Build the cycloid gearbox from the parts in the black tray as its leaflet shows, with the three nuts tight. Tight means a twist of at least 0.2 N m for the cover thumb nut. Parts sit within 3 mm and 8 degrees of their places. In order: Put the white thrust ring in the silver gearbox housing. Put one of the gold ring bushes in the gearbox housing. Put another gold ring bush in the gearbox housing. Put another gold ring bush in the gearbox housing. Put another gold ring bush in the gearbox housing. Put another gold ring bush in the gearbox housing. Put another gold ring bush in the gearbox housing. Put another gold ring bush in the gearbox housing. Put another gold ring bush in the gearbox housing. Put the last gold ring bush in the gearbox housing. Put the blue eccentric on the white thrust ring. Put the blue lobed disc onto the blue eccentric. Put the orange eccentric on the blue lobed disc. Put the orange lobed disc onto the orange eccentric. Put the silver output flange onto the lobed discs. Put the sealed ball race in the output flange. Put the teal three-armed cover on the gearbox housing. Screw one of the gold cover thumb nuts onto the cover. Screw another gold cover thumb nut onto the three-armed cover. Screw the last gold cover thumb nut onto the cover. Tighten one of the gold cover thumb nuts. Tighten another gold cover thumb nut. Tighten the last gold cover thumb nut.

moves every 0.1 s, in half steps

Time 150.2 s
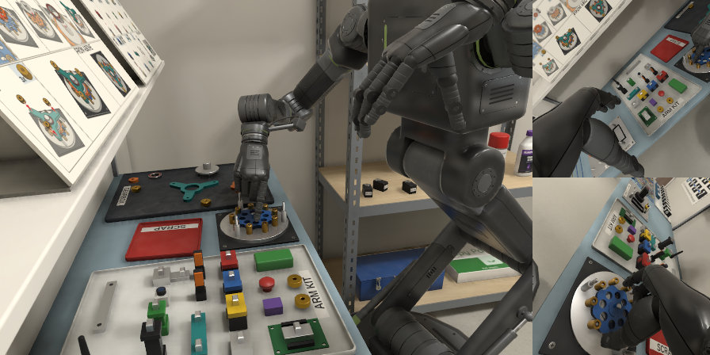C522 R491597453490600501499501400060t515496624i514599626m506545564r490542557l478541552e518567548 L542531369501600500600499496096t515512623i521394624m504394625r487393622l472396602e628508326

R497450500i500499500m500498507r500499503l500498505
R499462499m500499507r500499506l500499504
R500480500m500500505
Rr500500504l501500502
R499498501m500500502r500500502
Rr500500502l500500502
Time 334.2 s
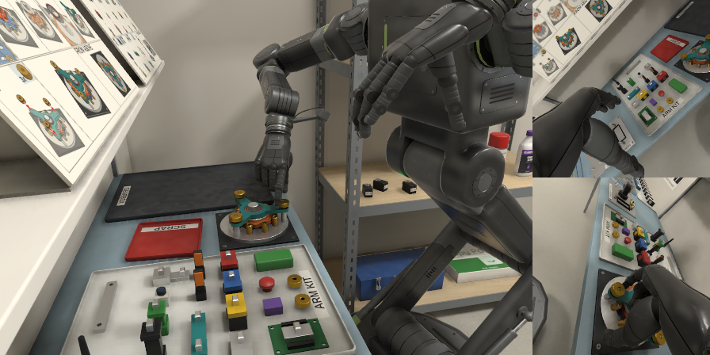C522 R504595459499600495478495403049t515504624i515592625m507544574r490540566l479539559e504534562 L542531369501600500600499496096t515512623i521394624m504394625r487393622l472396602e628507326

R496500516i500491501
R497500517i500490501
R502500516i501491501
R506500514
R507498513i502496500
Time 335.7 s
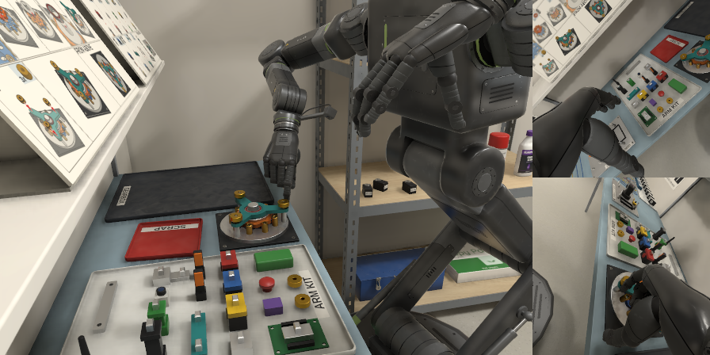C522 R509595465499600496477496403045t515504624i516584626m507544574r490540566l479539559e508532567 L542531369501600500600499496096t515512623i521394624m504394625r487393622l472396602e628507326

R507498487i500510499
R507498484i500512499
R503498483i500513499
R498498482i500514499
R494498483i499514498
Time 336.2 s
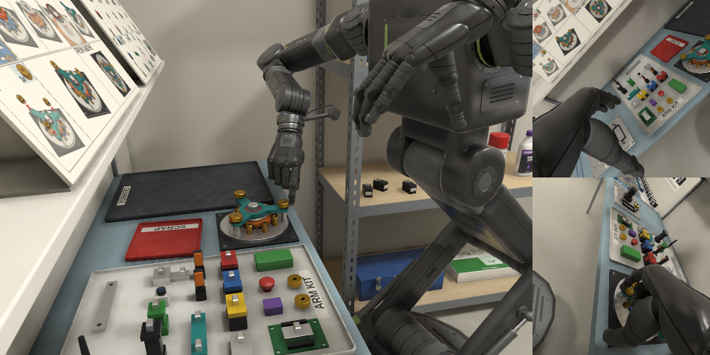C522 R512595462499600496478496403048t515504624i518590626m507544574r490540566l479539559e507535564 L542531369501600500600499496096t515512623i521394624m504394625r487393622l472396602e628507326

R490498485i498511498e486502486
R488498486
R487498487i497502499
R489500492i497498500
R489500492i499493501
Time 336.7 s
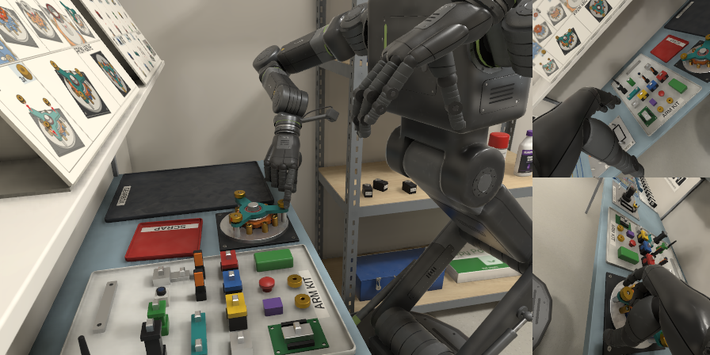C522 R509595458499600496478496403052t515504624i514598624m507544574r490540566l479539559e504535561 L542531369501600500600499496096t515512623i521394624m504394625r487393622l472396602e628507326

R489498495i500492501
R486498497i500492501
R486500500i500492501
R484500502
R486500506i500492501
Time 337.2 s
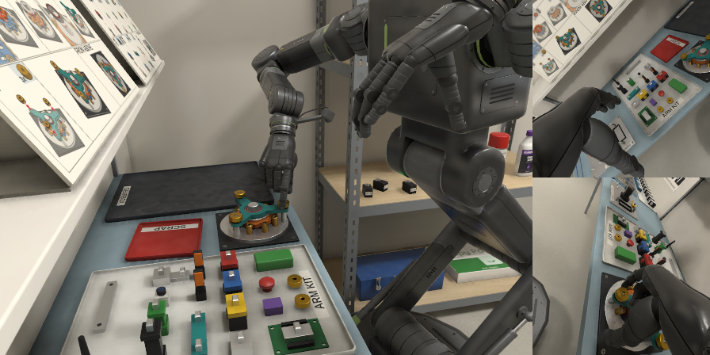C522 R507595457499600495478495403049t515504624i516592625m507544574r490540566l479539559e503535560 L542531369501600500600499496096t515512623i521394624m504394625r487393622l472396602e628507326

R486500509i499492501
R487500510
R487500513i499491501
R490500516i500490500
R496500516
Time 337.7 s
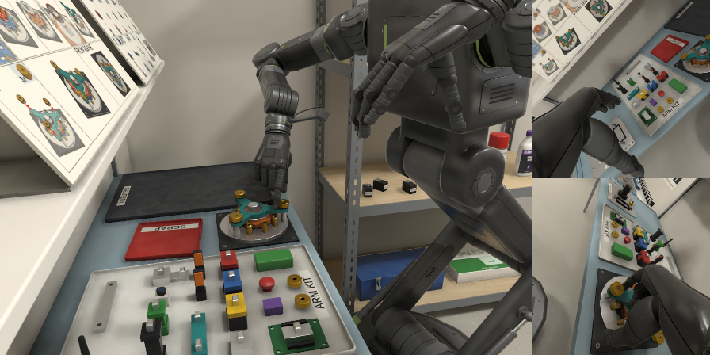C522 R504595459499600495478495403048t515504624i514591625m507544574r490540566l479539559e504533562 L542531369501600500600499496096t515512623i521394624m504394625r487393622l472396602e628507326

R499500516
R502500516
R504500515i502494501
R507500513i502497501
R509500511i502499501
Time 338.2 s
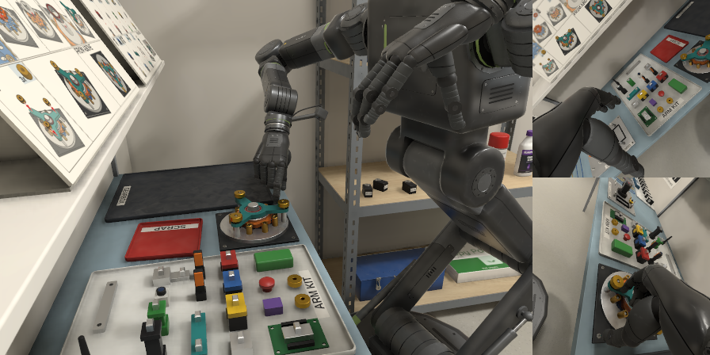C522 R504595463499600496477495403044t515504624i514583626m507544574r490540566l479539559e506531565 L542531369501600500600499496096t515512623i521394624m504394625r487393622l472396602e628507326

R510500510i502501500
R511500508i502503500
R513500507i502503500
R516498504i502503500
R517498500i502503500
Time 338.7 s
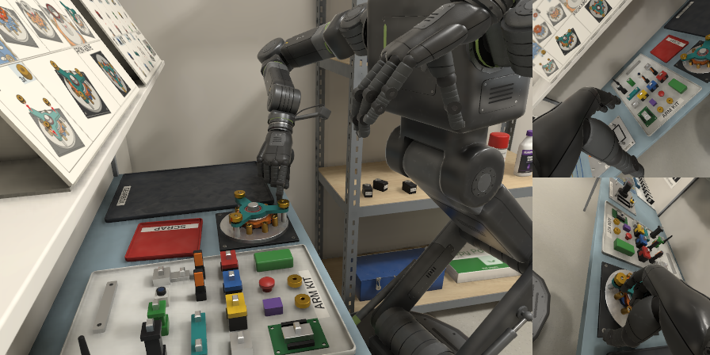C522 R506595465498600496476496403045t515504624i514586626m507544574r490540566l479539559e508530567 L542531369501600500600499496096t515512623i521394624m504394625r487393622l472396602e628507326

R517498497i502504500
R520498494i503505500
R521498493
R521498490i504506500
R520498486i504508499
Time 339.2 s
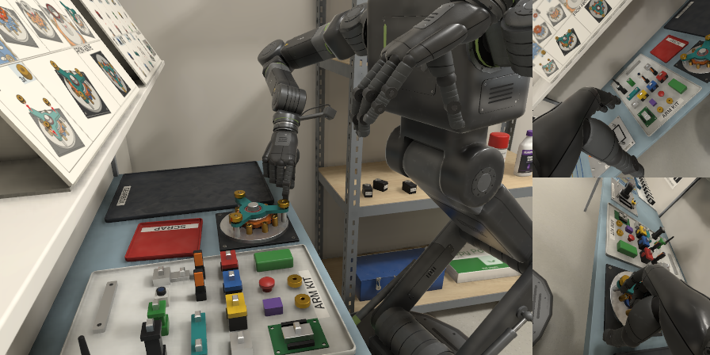C522 R509595465499600496476496403045t515504624i515584626m507544574r490540566l479539559e508532567 L542531369501600500600499496096t515512623i521394624m504394625r487393622l472396602e628507326

R512498484i503509499
R507498484i502511499
R503498483i501513499
R500498483i500514499
R500498480i500516499
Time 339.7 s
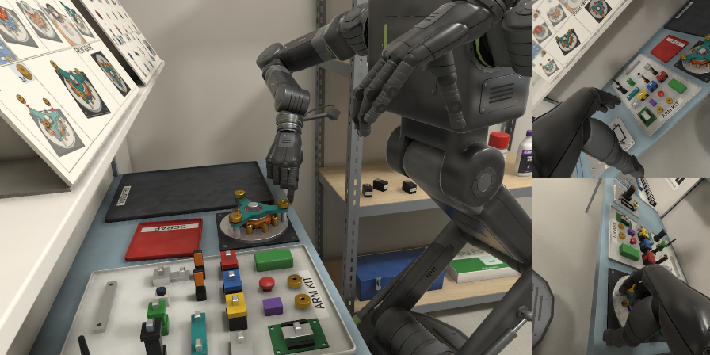C522 R511595462499600496477496403043t515504624i517580626m507544574r490540566l479539559e507534564 L542531369501600500600499496096t515512623i521394624m504394625r487393622l472396602e628507326

R495498479i499519498
R493498479i499522498
R499500499500500500500i498525497
R500500503i498529496
Ri498529495
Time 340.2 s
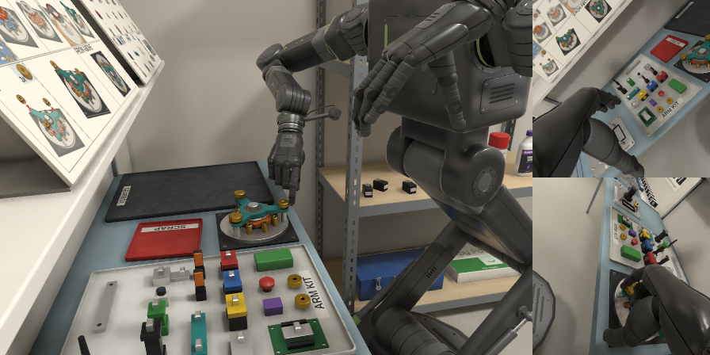C522 R512596462500600496477496403049t515504624i518593625m507544574r490540566l479539559e507534564 L542531369501600500600499496096t515512623i521394624m504394625r487393622l472396602e628508326

Ri497518496
Ri496508498
Ri498493502
R503498500i500484503
R507498501i501481503
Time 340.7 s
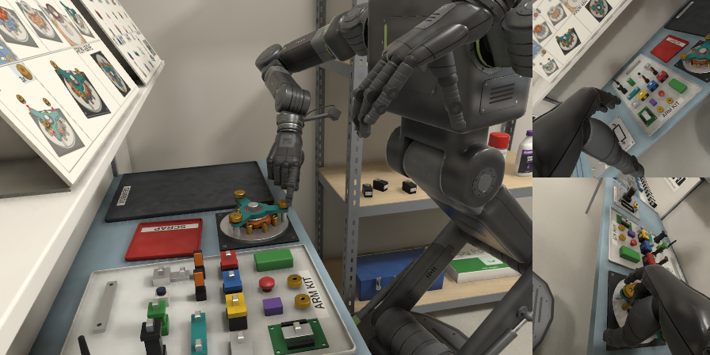C522 R511595461499600496477495403053t515504624i515601623m507544574r490540566l479539559e506535563 L542531369501600500600499496096t515512623i521394624m504394625r487393622l472396602e628507326

R511498503500500500500i501482503
R510492504i500484502
R506486503i500492501
R500480500i500501500
R499482499i500505500
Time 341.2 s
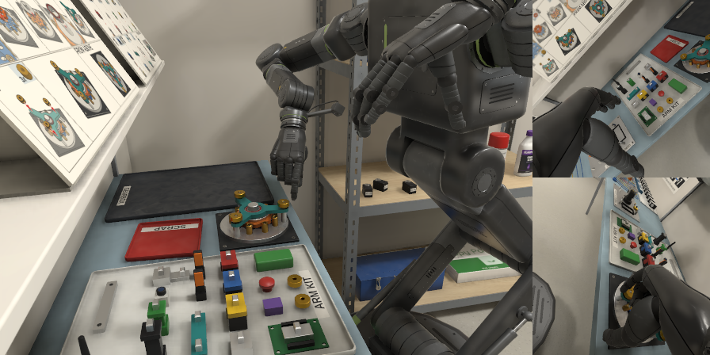C522 R513592461499600496477495403045t515504624i515585626m507544574r490540566l479539559e506534564 L542531369501600500600499496096t515512623i521394624m504394625r487393622l472396602e628507326

hold
Ri500503500
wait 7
Rt500498500i501504500m499500507
Rt500492500i504509500m498505526
Rt500487500i506511500m498531545
